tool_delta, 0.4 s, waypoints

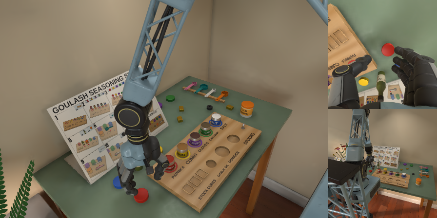R -91 611 484, 0 100 0, -95 0 -31, 59, tips 0 -42 176, 30 40 178, 0 40 178, -30 40 178. Camera 686, -3 58 82, 100 5 0

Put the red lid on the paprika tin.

R508521522499500494501t500500500i500500500m500500500r500500500
